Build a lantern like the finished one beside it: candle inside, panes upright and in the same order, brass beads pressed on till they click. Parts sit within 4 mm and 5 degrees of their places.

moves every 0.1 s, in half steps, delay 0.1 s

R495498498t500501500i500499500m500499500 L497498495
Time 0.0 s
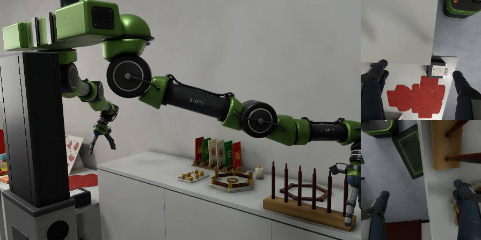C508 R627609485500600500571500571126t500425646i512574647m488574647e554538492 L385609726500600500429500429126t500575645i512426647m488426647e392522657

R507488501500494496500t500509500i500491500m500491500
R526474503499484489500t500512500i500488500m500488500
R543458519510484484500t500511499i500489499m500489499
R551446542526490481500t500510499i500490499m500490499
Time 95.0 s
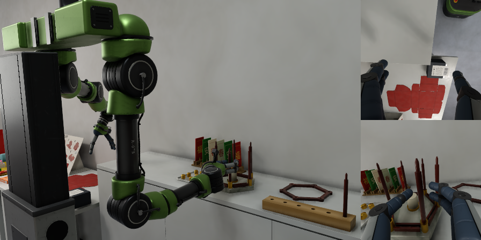C508 R549599594564501577577501436032t500475645i512524647m488524647e461599483 L385609726500600500429500429126t500575645i512426647m488426647e393523657

R479472466501500502500
R475464448505498511500
R483468437512498521500
R504478427518502529500
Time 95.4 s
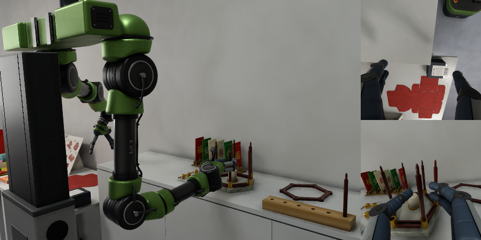C508 R546595589564502577577504436032t500475645i512524647m488524647e456598479 L385609726500600500429500429126t500575645i512426647m488426647e393523657

R534490419520510532500
R569500413515522526500
R596508409510534515500
R612514406501542502500
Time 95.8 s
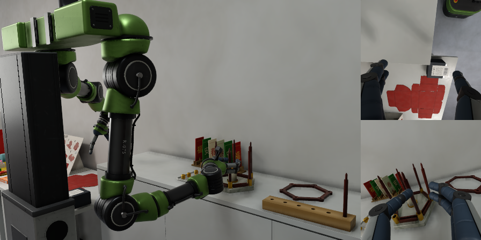C508 R552594576568505573570522433032t500475645i512524647m488524647e452598479 L385609726500600500429500429126t500575645i512426647m488426647e393523657

R619516402494548492500
R619516398487550486500
R618516394484550485500
R616516391484550485500
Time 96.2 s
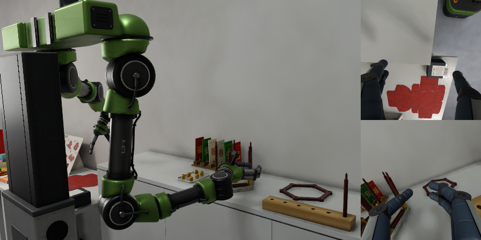C508 R569596562583505556555519418032t500475645i512524647m488524647e453598482 L385609726500600500429500429126t500575645i512426647m488426647e393523657

R612516388485548487500
R611514384487546491500
R607512381488546494500
R606510380491546495500
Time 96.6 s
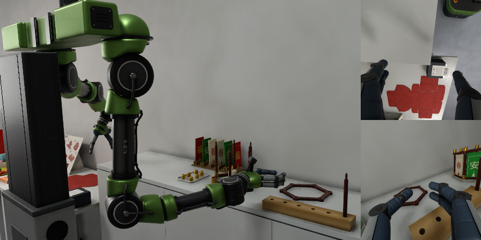C508 R588599544595502532532508406032t500475645i512524647m488524647e458598485 L385609726500600500429500429126t500575645i512426647m488426647e393523657

R603510377491544495500
R597510380492542497500
R592508382494540496500
R576506401495534498500
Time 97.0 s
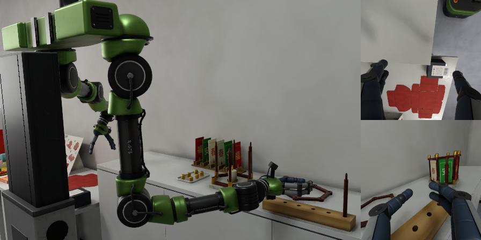C508 R606601522600501506506502400032t500475645i512524647m488524647e467599487 L385609726500600500429500429126t500575645i512426647m488426647e393523657

R557506421497526499500
R534504450498516501500
R516500474
hold
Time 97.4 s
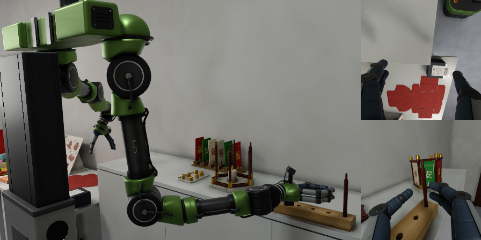C508 R615602510600500492492500400032t500475645i512524647m488524647e472599488 L385609726500600500429500429126t500575645i512426647m488426647e393523657

hold
hold
hold
hold
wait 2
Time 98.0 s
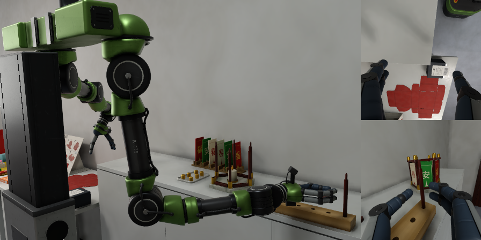C508 R616601509600500491491500400032t500475645i512524647m488524647e473599488 L385609726500600500429500429126t500575645i512426647m488426647e393523657

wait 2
R518502496
R534502492
R549500492
R551500491500500500500
R545500492
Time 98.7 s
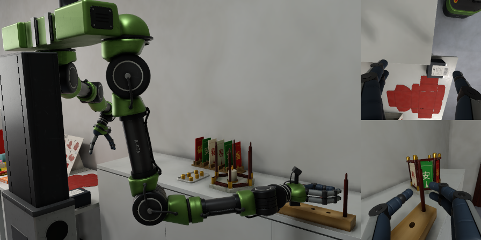C508 R620602509600500491491500400032t500475645i512524647m488524647e477598488 L385609726500600500429500429126t500575645i512426647m488426647e393523657

R535500494
R522500494
hold
R505498496
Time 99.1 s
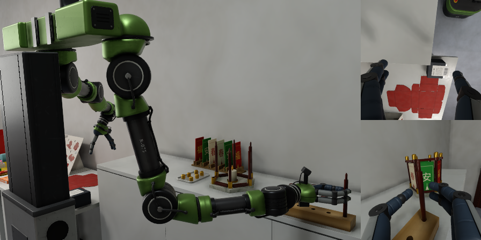C508 R626602508600500491491500400032t500475645i512524647m488524647e483597488 L385609726500600500429500429126t500575645i512426647m488426647e393523657

R501498497
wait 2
Rt500505500i500494500m500494500
hold
Ri500494500m500494500
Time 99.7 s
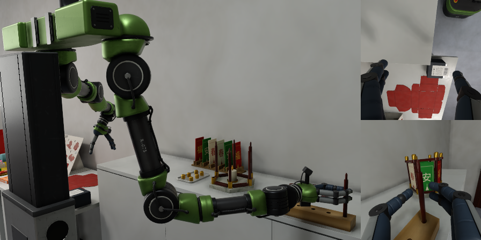C508 R627602508600500491491500400027t500477645i512522647m488521647e484597488 L385609726500600500429500429126t500575645i512426647m488426647e393523657

Rt500504500i500494499m500494499
Rt500504501i500494500m500494500
Rt500504500i500494500m500495500
Rt500505500i500495500m500495500
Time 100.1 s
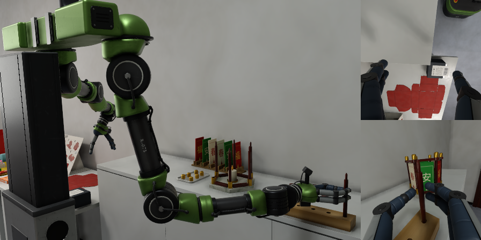C508 R627602508600500491491500400015t500482646i512515647m488514647e484597488 L385609726500600500429500429126t500575645i512426647m488426647e393523657

Rt500506500i500494500m500495500
Rt500505500i500494500m500495500
Rt500503499i500497499m500497499
Rt500509495i500493496m500493496
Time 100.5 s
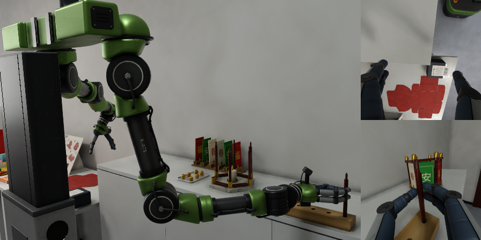C508 R627602508600500491491500400008t500485647i512511648m488511648e484597488 L385609726500600500429500429126t500575645i512426647m488426647e393523657

Rt500516492i500488494m500488494
Rt500517492i500487494m500487494
hold
R498494496i500486494
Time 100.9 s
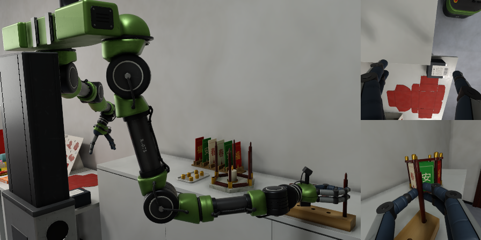C508 R627602508600500491491500400006t500487645i512511647m488511646e484597488 L385609726500600500429500429126t500575645i512426647m488426647e393523657

R498482496
R498464496
R501442497
R501432497
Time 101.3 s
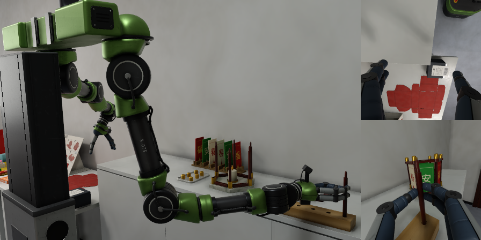C508 R627599508600500491491500400006t500487645i512510647m488511646e483597488 L385609726500600500429500429126t500575645i512426647m488426647e393523657

R501428497
R499442498
R498464496
hold
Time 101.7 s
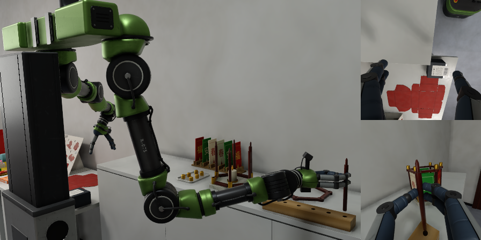C508 R627588508600500491491500400006t500487645i512510647m488511646e484597488 L385609726500600500429500429126t500575645i512426647m488426647e393523657

hold
hold
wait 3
R480496514502496499500
R460494533502490499500
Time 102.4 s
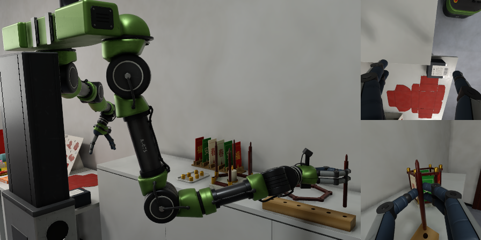C508 R627587508600500491491500400006t500487645i512510647m488511646e484597488 L385609726500600500429500429126t500575645i512426647m488426647e393523657

R430490556502482499500
R407486574501478497500
R391484586501474497500
R384484592501470497500
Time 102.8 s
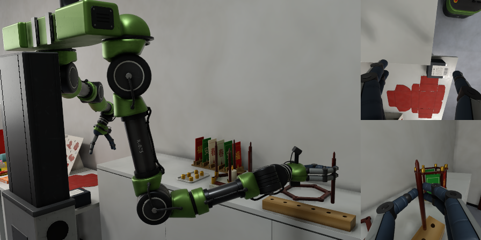C508 R616585518600499501501501400006t500487645i512510647m488511646e473599488 L385609726500600500429500429126t500575645i512426647m488426647e393523657

R383484594501468497500
R383484594501466497500
R383482594502466499500
R383482594500464500500
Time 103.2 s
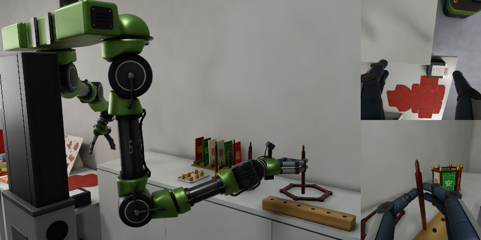C508 R597583534598498518518501402006t500487645i512510647m488511646e461599486 L385609726500600500429500429126t500575645i512426647m488426647e393523657

R383482594500462500500
R386482595500458500500
R386484595499456503500
R389484596499454503500
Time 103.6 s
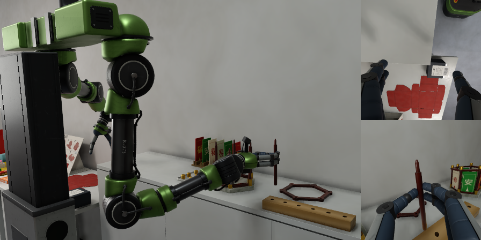C508 R578580551592499538538501408006t500487645i512510647m488511646e453598482 L385609726500600500429500429126t500575645i512426647m488426647e393523657

R390482598499452503500
R388482599501452502500
R388482599504454503500
R389484601504454505500
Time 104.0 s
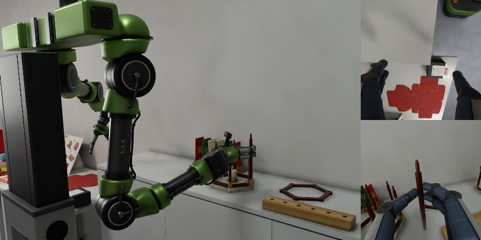C508 R562578566582500558558501418006t500487645i512510647m488511646e452598480 L385609726500600500429500429126t500575645i512426647m488426647e393523657

R394486602506454504500
R402488610505456502500
R415496619504460498500
R430506627500468496500
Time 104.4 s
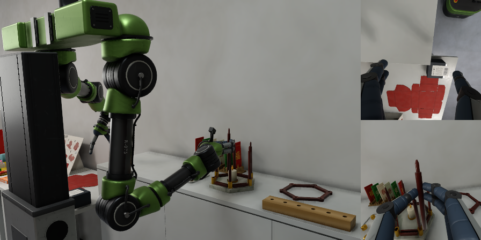C508 R544575584565500576576504435006t500487645i512510647m488511646e455598479 L385609726500600500429500429126t500575645i512426647m488426647e393523657

R447516619497482495500t500515494i500486493m500486494
R461526603496496495500
R476534569496504497500
R486538540
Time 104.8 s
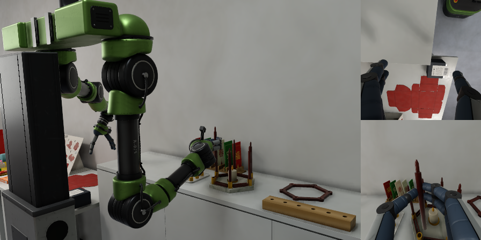C508 R534578604555499583583502445006t500487645i512510646m488510646e463599484 L385609726500600500429500429126t500575645i512426647m488426647e393523657

R494528514
R497516504500502500500
R501506497
hold
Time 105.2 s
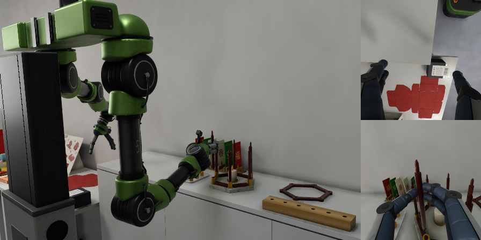C508 R532583609557499582582501443006t500487645i512510646m488510646e464599485 L385609726500600500429500429126t500575645i512426647m488426647e393523657

hold
hold
hold
R500512496498500501500
R502524495
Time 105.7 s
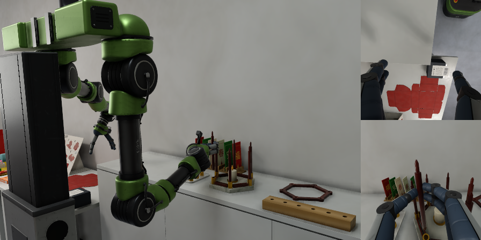C508 R533583609558500582582501443006t500487645i512510646m488510646e464599485 L385609726500600500429500429126t500575645i512426647m488426647e393523657

R503536496
R503536496
R501534497
R500528496
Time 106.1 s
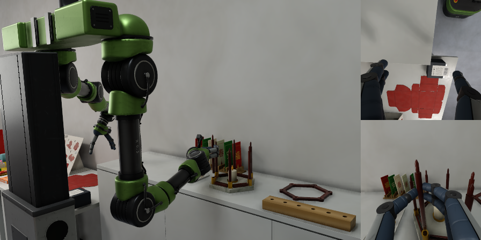C508 R533589609557501582582501443006t500487645i512510646m488510646e464599484 L385609726500600500429500429126t500575645i512426647m488426647e393523657

R500522496
R498516496
R501510497
hold
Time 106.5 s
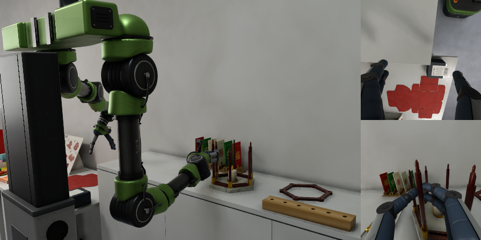C508 R533592609558500582582501442006t500487645i512510646m488510646e463599484 L385609726500600500429500429126t500575645i512426647m488426647e393523657

R501502497
hold
hold
R498490496
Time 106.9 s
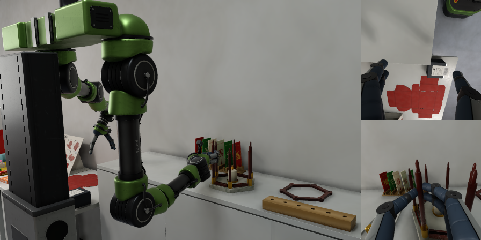C508 R533593609558501582582501442006t500487645i512510646m488510646e463599484 L385609726500600500429500429126t500575645i512426647m488426647e393523657

R498482496
R500466496
R501456497
R501450497
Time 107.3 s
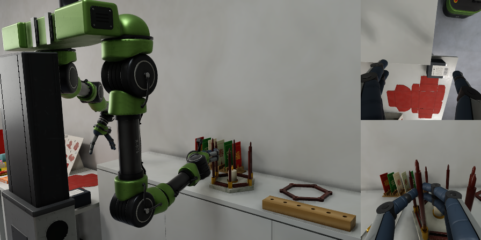C508 R533590609557501582582501443006t500487645i512510646m488510646e463599484 L385609726500600500429500429126t500575645i512426647m488426647e393523657

R501454497
R500468496
hold
hold
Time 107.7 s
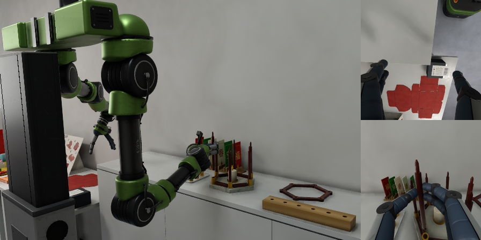C508 R533583609558501582582501442006t500487645i512510646m488510646e464599485 L385609726500600500429500429126t500575645i512426647m488426647e393523657

hold
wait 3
R499512498
R499524498
R499534498
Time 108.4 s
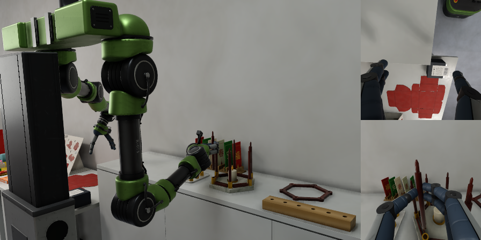C508 R533584609558500582582501442006t500487645i512510646m488510646e464599485 L385609726500600500429500429126t500575645i512426647m488426647e393523657

R499536498
R501534497
R501528497
R500522496
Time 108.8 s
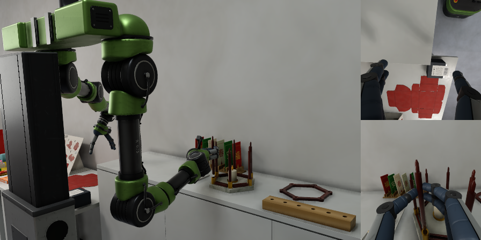C508 R533590609557500582582501443006t500487645i512510646m488510646e464599484 L385609726500600500429500429126t500575645i512426647m488426647e393523657

R500516496
R500510496
R501506497
hold
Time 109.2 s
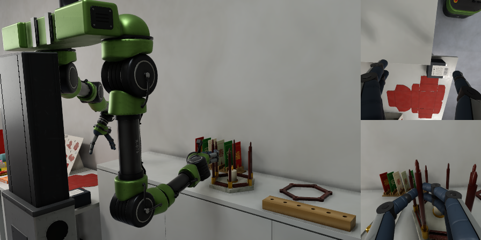C508 R533592609558500582582501442006t500487645i512510646m488510646e463599484 L385609726500600500429500429126t500575645i512426647m488426647e393523657

hold
hold
R498514496
R498530496
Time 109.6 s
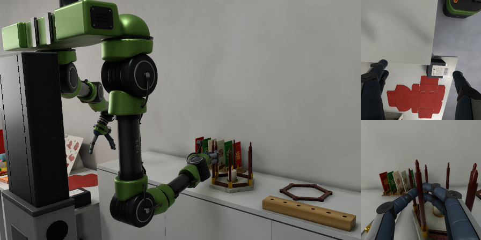C508 R533593609558500582582501442006t500487645i512510646m488510646e463599484 L385609726500600500429500429126t500575645i512426647m488426647e393523657

R500536496
R501532497
hold
hold
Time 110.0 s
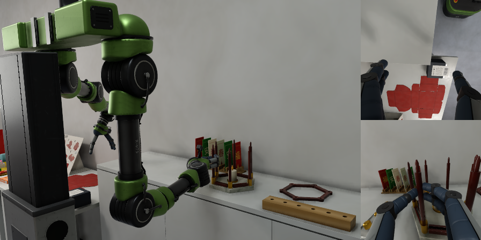C508 R533599609558500582582501442006t500487645i512510646m488510646e463599484 L385609726500600500429500429126t500575645i512426647m488426647e393523657

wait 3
Rt500508497i500493497m500493497
Rt500499500i500499500m500499500
Rt500498500i500501500m500501500
Rt500498500i500503500m500503500
Rt500497500i500504500m500504500
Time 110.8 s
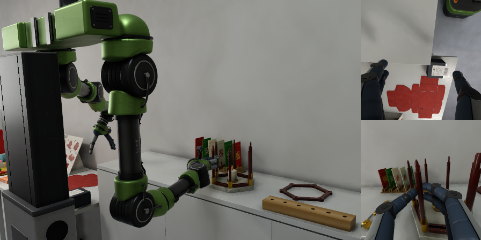C508 R533599609558501582582501442009t500485645i512511647m488511647e463599484 L385609726500600500429500429126t500575645i512426647m488426647e393523657

Rt500493500i500509500m500509500
Rt500491500i500511500m500511500
Rt500494500
Rt500497500
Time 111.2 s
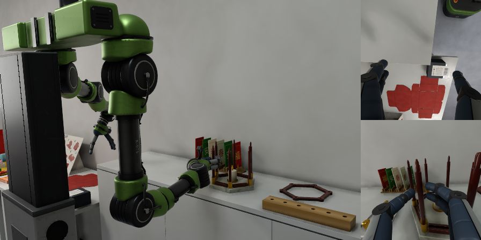C508 R533599609558501582582501442027t500477645i512521647m488521647e463599484 L385609726500600500429500429126t500575645i512426647m488426647e393523657

hold
hold
hold
hold
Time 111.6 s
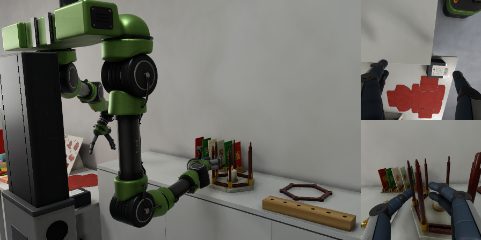C508 R533599609558501582582501442031t500475645i512524647m488524647e463599484 L385609726500600500429500429126t500575645i512426647m488426647e393523657

hold
hold
hold
hold
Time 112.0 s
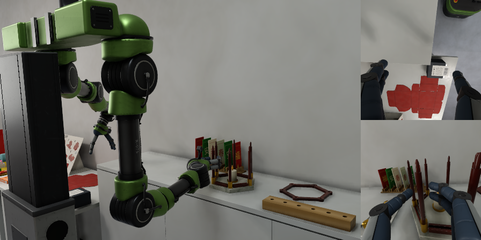C508 R533599609558501582582501442032t500475645i512524647m488524647e463599484 L385609726500600500429500429126t500575645i512426647m488426647e393523657

hold
hold
hold
hold
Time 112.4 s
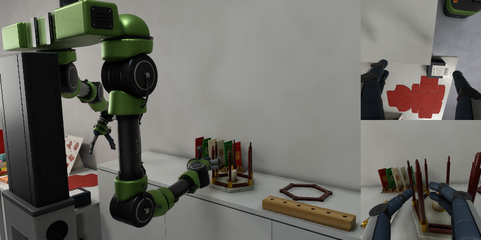C508 R533599609558501582582501442032t500475645i512524647m488524647e463599484 L385609726500600500429500429126t500575645i512426647m488426647e393523657

R489486481
R480472463500498500500
R477462444498488501500
R488458430496478502500
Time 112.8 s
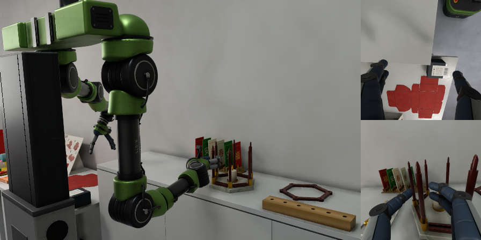C508 R531596606557501582582501443032t500475645i512524647m488524647e461598480 L385609726500600500429500429126t500575645i512426647m488426647e393523657

R515456411491474504500
R540456394487476506500
R564458380482486509500
R578460371479498512500
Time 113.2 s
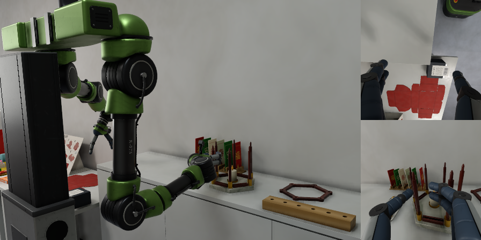C508 R533590592545506589589501454032t500475645i512524647m488524647e457598481 L385609726500600500429500429126t500575645i512426647m488426647e393523657

R587462367477510513500
R590462365476520514500
R593464366475524517500
R593464366473528518500
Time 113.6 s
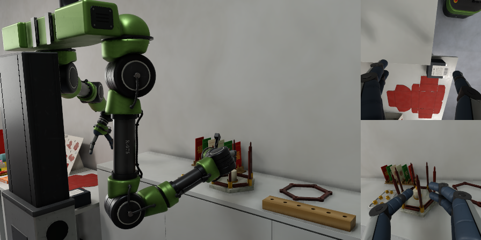C508 R546584572548521585587501450032t500475645i512524647m488524647e459599485 L385609726500600500429500429126t500575645i512426647m488426647e393523657

R594464368474528519500
R594464368476530518500
R594464368476532518500
R593464366476534518500
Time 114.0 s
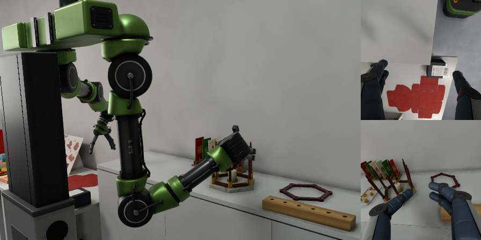C508 R561579550557537573578502438032t500475645i512524647m488524647e470599487 L385609726500600500429500429126t500575645i512426647m488426647e393523657

R589464368476534518500
R584466375477532518500
R570470393483528515500
R553478417488522512500
